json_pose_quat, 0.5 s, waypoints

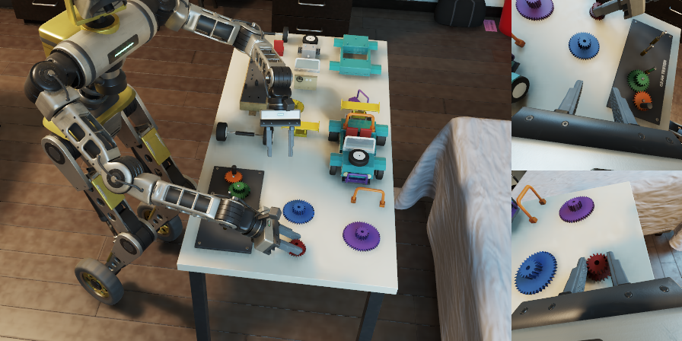R 720 -98 785, 67 45 -59, 56 -83 0, 34. L 548 106 856, 35 -53 -77, -83 -56 0, 47. Base. Camera 1137 -971 2031, -37 60 -71, 84 54 1
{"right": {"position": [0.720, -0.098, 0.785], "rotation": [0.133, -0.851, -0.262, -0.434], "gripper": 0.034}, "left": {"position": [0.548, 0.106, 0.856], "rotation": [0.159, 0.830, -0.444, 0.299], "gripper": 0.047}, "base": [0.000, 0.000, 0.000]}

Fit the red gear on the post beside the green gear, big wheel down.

{"right": {"position": [0.706, -0.095, 0.815], "rotation": [0.138, -0.848, -0.273, -0.432], "gripper": 0.022}, "left": {"position": [0.551, 0.103, 0.856], "rotation": [0.159, 0.831, -0.440, 0.302]}}
